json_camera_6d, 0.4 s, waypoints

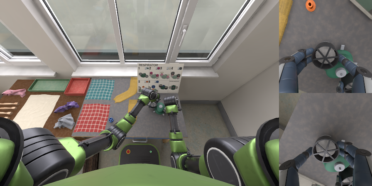R 262 138 879, 0 54 84, -75 56 -36, 58, tips 0 -38 145, 12 36 146, -12 38 147. L 124 98 905, 0 54 84, 90 -37 24, 59, tips 0 38 145, 12 -38 146, -12 -38 146. Base. Head 0 57. Camera 1633, 0 -54 -84
{"right": {"position": [0.262, 0.138, 0.879], "rotation": [0.667, 0.624, -0.407, -0.745, 0.561, -0.360], "gripper": 0.058, "thumb": [0.000, -0.038, 0.145], "index": [0.012, 0.036, 0.146], "middle": [-0.012, 0.038, 0.147]}, "left": {"position": [0.124, 0.098, 0.905], "rotation": [-0.445, -0.755, 0.481, 0.895, -0.375, 0.240], "gripper": 0.059, "thumb": [0.000, 0.038, 0.145], "index": [0.012, -0.038, 0.146], "middle": [-0.012, -0.038, 0.146]}, "base": [0.000, 0.000, 0.000], "head": [0.002, 0.999]}

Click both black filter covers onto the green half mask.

{"right": {"position": [0.262, 0.139, 0.882], "rotation": [0.667, 0.624, -0.407, -0.745, 0.561, -0.360], "gripper": 0.043, "thumb": [0.000, -0.029, 0.144], "index": [0.012, 0.029, 0.145], "middle": [-0.012, 0.030, 0.146]}, "left": {"position": [0.123, 0.100, 0.907], "rotation": [-0.445, -0.755, 0.482, 0.895, -0.375, 0.240], "gripper": 0.043, "thumb": [0.000, 0.030, 0.144], "index": [0.012, -0.031, 0.146], "middle": [-0.012, -0.030, 0.145]}, "base": [0.000, 0.000, 0.000], "head": [0.002, 0.999]}
